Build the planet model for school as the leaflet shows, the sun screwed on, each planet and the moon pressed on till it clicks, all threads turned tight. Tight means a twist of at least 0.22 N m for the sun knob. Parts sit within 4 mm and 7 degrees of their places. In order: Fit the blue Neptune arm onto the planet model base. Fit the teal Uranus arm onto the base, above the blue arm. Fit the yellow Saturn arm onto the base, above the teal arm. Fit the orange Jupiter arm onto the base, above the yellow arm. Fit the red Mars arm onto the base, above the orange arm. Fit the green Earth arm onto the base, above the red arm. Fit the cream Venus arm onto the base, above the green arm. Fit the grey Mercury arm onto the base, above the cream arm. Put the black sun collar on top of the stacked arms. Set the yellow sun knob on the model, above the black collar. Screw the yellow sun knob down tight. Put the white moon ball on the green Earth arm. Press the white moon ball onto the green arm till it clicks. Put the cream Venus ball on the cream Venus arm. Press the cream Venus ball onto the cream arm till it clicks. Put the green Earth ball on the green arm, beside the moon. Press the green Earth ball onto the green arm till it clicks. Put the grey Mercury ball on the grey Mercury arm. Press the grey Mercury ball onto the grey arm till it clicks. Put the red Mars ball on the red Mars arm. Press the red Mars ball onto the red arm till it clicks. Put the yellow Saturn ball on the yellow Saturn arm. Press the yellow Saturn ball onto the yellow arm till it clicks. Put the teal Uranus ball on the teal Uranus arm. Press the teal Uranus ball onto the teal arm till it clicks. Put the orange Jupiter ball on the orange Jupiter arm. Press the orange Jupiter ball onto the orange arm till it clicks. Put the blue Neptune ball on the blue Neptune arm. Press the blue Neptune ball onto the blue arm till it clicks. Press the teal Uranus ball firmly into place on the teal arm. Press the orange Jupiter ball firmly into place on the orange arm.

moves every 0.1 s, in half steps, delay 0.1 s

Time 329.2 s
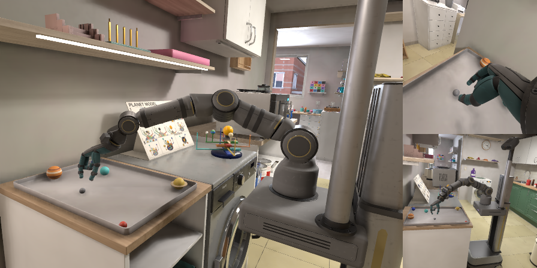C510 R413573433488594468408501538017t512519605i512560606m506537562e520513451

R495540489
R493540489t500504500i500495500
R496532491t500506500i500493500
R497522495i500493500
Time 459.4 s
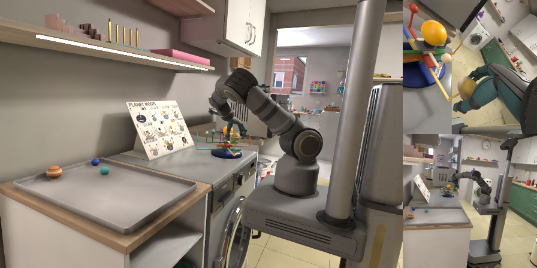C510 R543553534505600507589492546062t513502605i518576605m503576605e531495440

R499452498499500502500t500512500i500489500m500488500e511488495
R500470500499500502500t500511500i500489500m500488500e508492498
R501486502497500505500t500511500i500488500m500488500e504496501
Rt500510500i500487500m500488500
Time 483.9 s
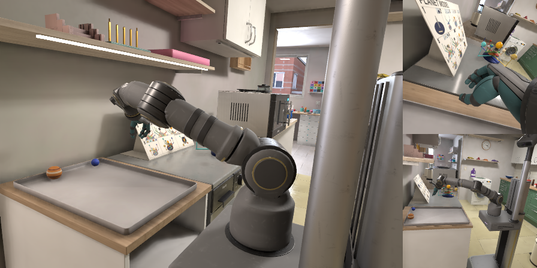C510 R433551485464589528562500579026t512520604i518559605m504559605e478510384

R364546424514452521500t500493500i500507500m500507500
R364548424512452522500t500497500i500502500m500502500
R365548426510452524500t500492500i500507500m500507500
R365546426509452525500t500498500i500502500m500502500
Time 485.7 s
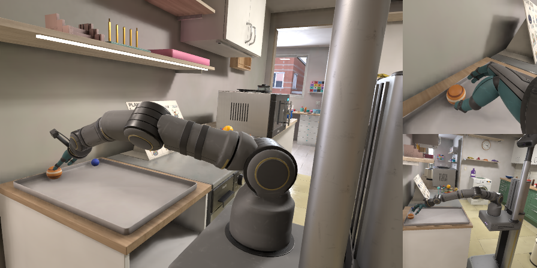C510 R381572456429571503505500600059t512504604i518575606m504575605e473521380

R496504501
R490510501
R482520503
R474526503t500501500i500498500m500498500
R472532503500498500500t500505500m500499500
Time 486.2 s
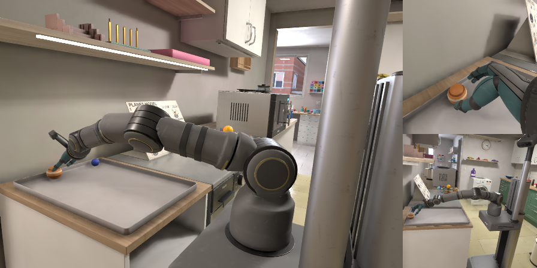C510 R379574456429571503505500600059t512504604i518575606m504575605e473525382

R471532501t500501500i500499500m500498500
R478526502m500499500
R484518500
hold
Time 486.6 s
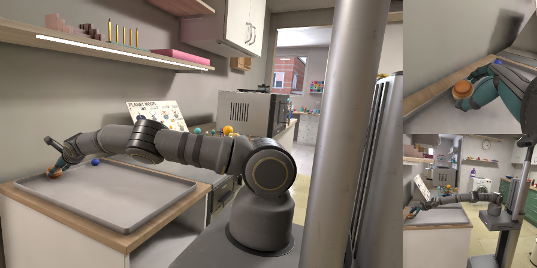C510 R374579456430571503504500600055t512506604i518574606m504574605e473533387

hold
hold
Rt500503500i500498500m500497500
Rt500506500i500496500m500495500
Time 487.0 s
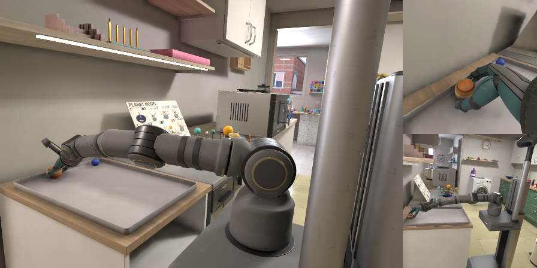C510 R374580456429571503504500600055t512506604i518573606m504573605e473534387

Rm500495500
Rt500505500i500496500m500495500
Rt500504500i500495500m500495500
Rt500504500m500495500
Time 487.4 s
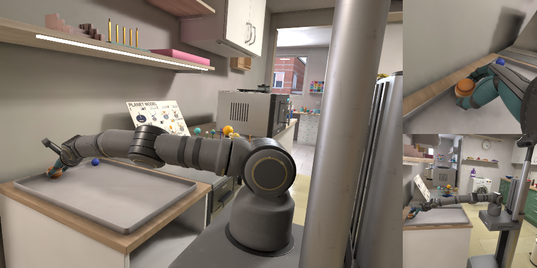C510 R374580456429571503504500600044t513511604i518568606m504567605e473534387

Rt500499500i500495500m500501500
Rt500501500i500499500m500499500
Rt500506500i500497500m500498500
Rt501511499i499495499m500496499
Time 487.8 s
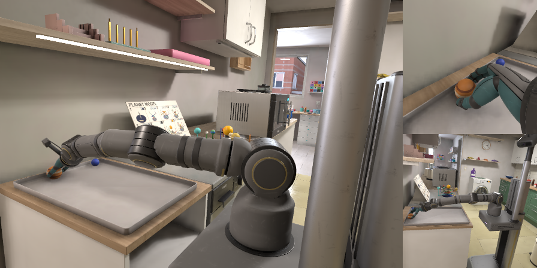C510 R374580456429571503504500600043t512511605i518566606m504566605e473534387

Rt501512499i499494499
Rt501512498i499492499m500495499
hold
hold
R501490502
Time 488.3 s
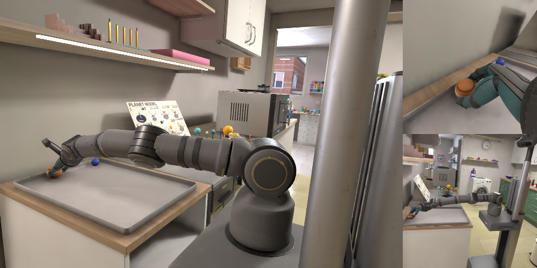C510 R374580456429571503504500600041t513512604i517566605m503565605e473534387

R501478502498502501500
R507458504
R519442510
R544434517500502500500
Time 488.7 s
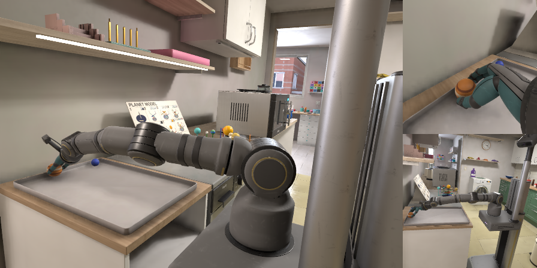C510 R374575457429571503505501600040t513512604i517566605m503565605e473531387

R571434527500504500500
R605444539500506500500
R630456545500508500500
R645466549500508500500
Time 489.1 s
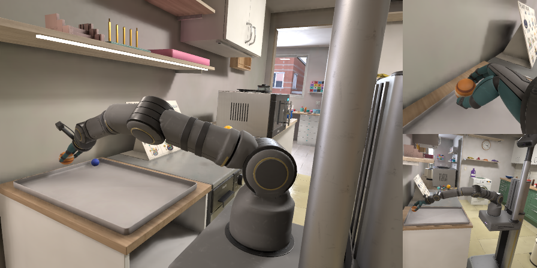C510 R388565463429570505507500600040t513512604i517566605m503565605e476513382

R652470551499508498500
R654470553499508498500t499511499i500493499
R652468553499508498500
R652468553499510498500
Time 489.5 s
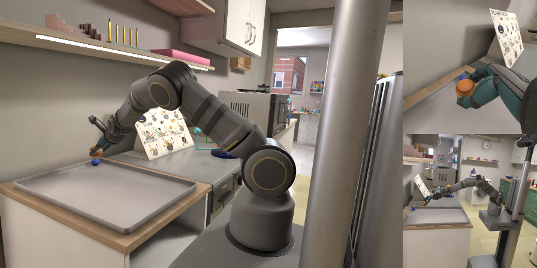C510 R412560471429570508512500599040t512512604i518565605m503565605e489495386

R653468555500510500500
R653468557500508500500
R653466557500508500500
R649464563499508498500t502512498
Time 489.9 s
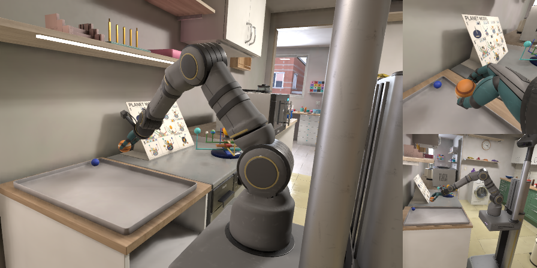C510 R436556480430570512517500599040t511512604i518565605m503565605e506484394

R645466565499508498500
R643466572499508498500
R645468574500508500500
R649466573500510500500
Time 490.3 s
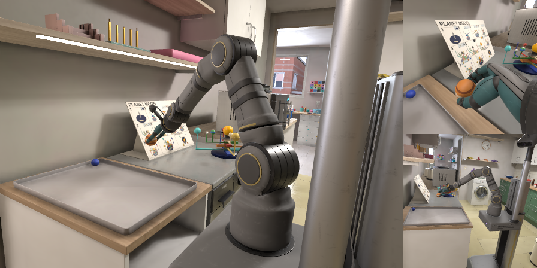C510 R459551490431571515521500598040t512513604i518565605m503565605e522479400

R653466565500510500500
R657466556500510500500
R659466547500508500500
R650468537500508500500
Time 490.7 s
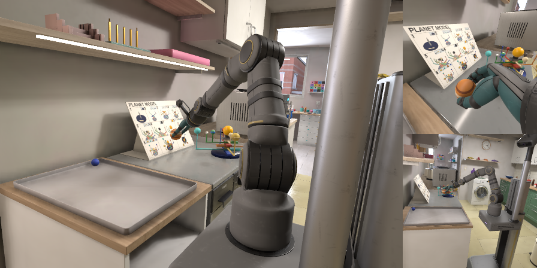C510 R483546500432571519526500596040t512513604i518565605m503565605e540479402

R634470529501506502500
R602476519501506502500
R572484514
R539490508
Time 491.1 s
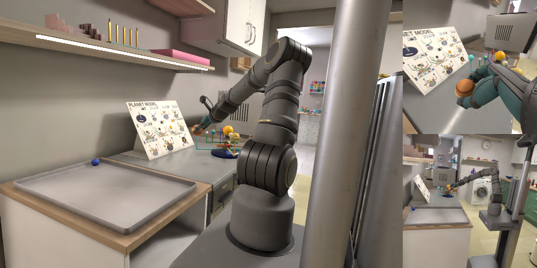C510 R501542503432571521529500596040t512513604i518565605m503565605e552480400

R518496506
hold
hold
R500500500
hold
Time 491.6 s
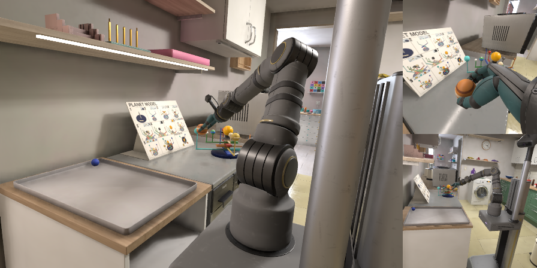C510 R504541504432570521530500595040t512513604i518565605m503565605e554481400

B500497500
B498487500
B497472500
B495458500
B494447500
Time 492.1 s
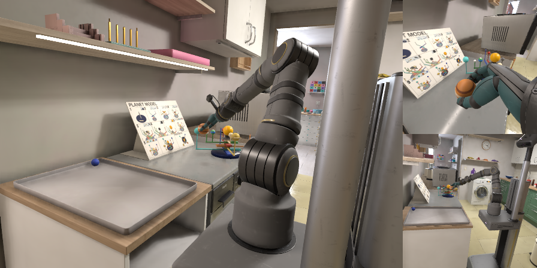C510 R508541510432570521530500595040t512513604i518565605m503565605e560481409

B493441499
B493438499
B493439500
B494444500
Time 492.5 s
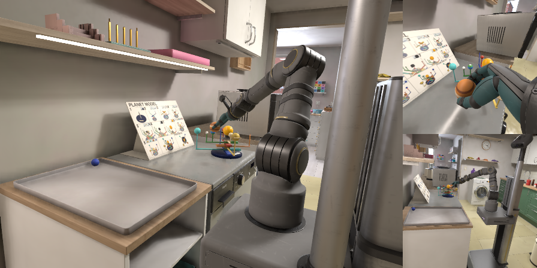C510 R522541530432570521530500595040t512513604i518565605m503565605e574481429

B495453500
B496466500
B497481500
hold
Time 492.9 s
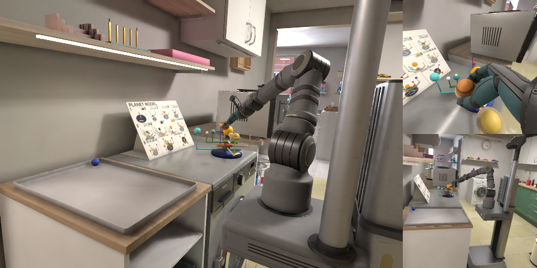C510 R533542545432570521530501595040t512513604i518565605m503565605e583481441

hold
hold
hold
hold
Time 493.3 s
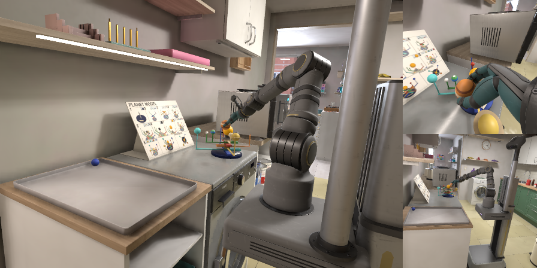C510 R533541545432570521530500595040t512513604i518565605m503565605e583481441

hold
R510500508
R524500521500502500500
R550502541500504500500
R573504559500506500500
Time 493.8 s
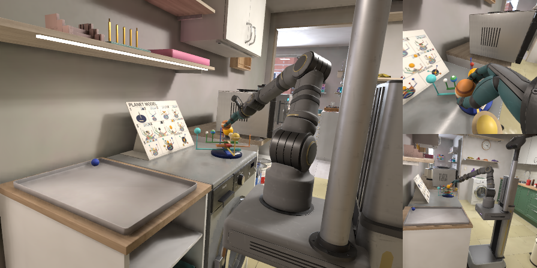C510 R535541547432570521530500595040t512513604i518565605m503565605e584482443

R598506580500506500500
R617506591500508500500
R625510599499508498500
R624514596501510498500
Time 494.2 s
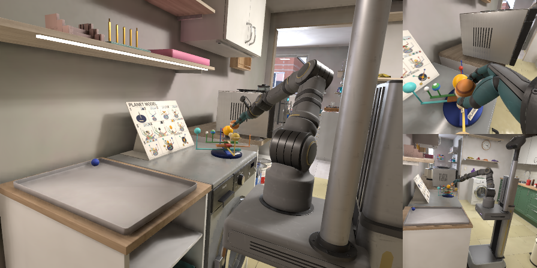C510 R550542559433570523533501594040t512513604i518565605m503565605e591490450

R607522584
R586528566502508499500
R557528545
R531524525
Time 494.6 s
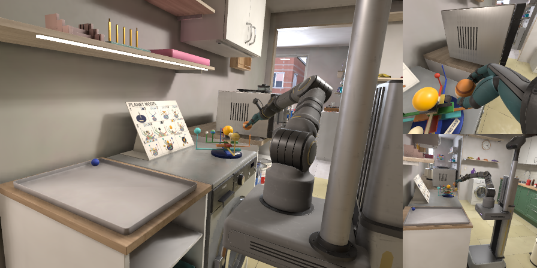C510 R567545572434571526537500593040t512513604i518565605m503565605e595501458

R513516511
hold
hold
hold
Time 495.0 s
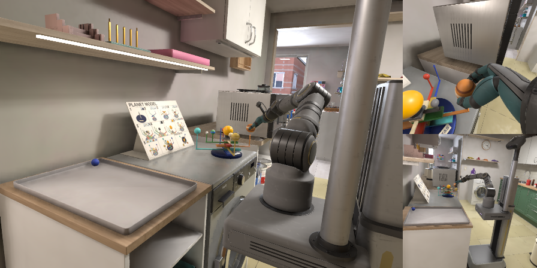C510 R570548574435571527538500592040t512513604i518565605m503565605e596503460

R498500501
hold
hold
hold
hold
R498500499
R496500499
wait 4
R498502501
R498506501
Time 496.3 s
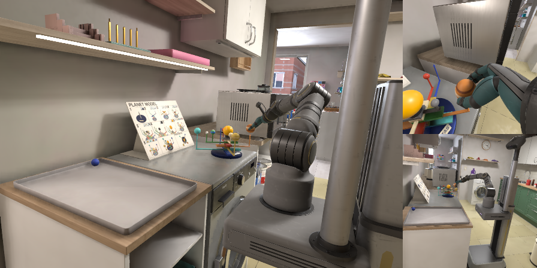C510 R570548574435571527538500592040t512513604i518565605m503565605e595503460

R498510501
R498512501
R498512501
R498514501
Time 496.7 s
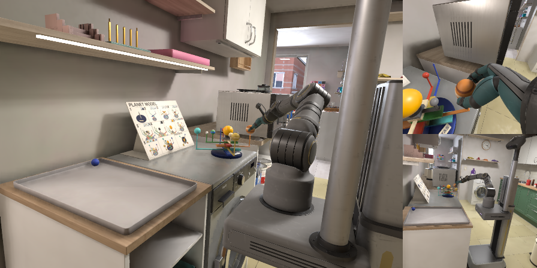C510 R570550575435570527538500592040t512513604i518565605m503565605e596503460

R498512501499500498500
R498512501
hold
hold
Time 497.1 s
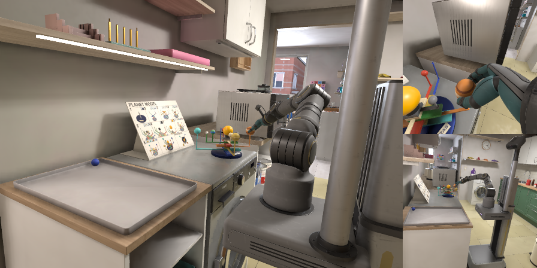C510 R570552575435571527538500592040t513513604i518565605m503565605e596504460

hold
hold
Rt499506500i500496500m500498500
Rt499500500i500499500m500499500
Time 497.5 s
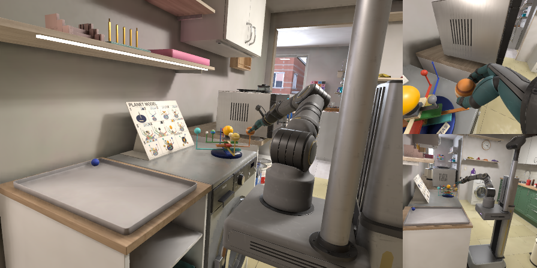C510 R570552575435571527538500592040t513513604i518566605m503566605e596504460

Rt500499500i500501500m500501500
Rt500498500i500502500m500502500
Rt500498500i500502500m500503500
Rt500497500i500503500m500503500
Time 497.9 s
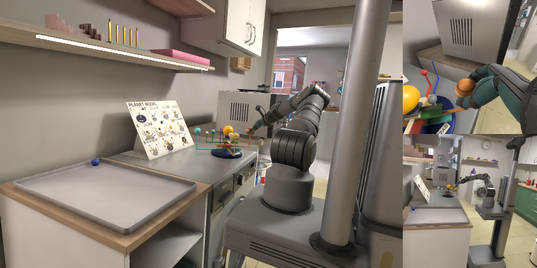C510 R569552575435571527538500592045t513510604i518568606m503568606e596504460

Rt500496500i500505500m500505500
Ri500504500
hold
hold
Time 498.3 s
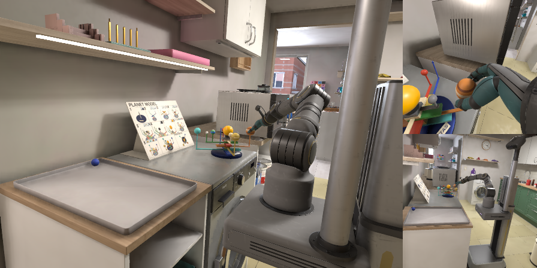C510 R569552575435571527538500592053t513507604i518572606m503572605e596504460

R503492497497500495500
R509480496492500484500
R513468495489500474500t500506500i500495500m500494500
R513462495487500466500t500512500i500489500m500489500
R507466496486500464500t500512500i500489500m500488500
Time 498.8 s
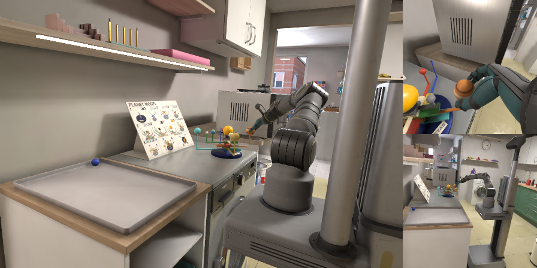C510 R571550574441577524538500592048t513509604i518570606m503570606e591500460

R498474501485500465500t500511500i500488500m500488500
R492484502484500463500t500502499i500497499m500498499
R487490505484500463500t501511497i500491498m500496498
R485492506484500463500t500502500i500497500m500497500
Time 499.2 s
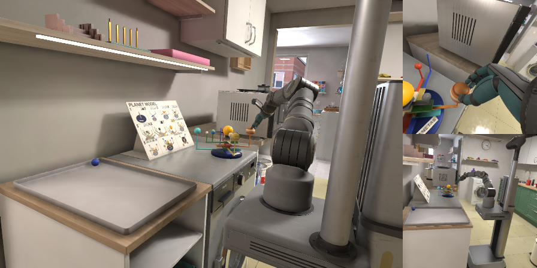C510 R572546574457589517538500593026t513520604i518559605m503559605e583498463

R485492506484500463500
R485494506486500464500m500501501
R485496506486500464500t501512497i500492498m500496499
R486496504488500470500i500491497
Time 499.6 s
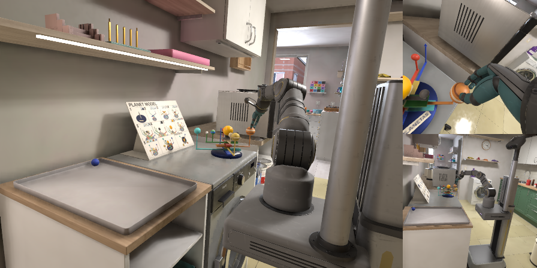C510 R571546574476597509538501593021t513522604i518555605m503557605e575501467

R490498503492500479500t501513496i499492497m500495498
Rt499493502i500506501m500501500
R496506501t499489503i500509503
R498512501t499487504
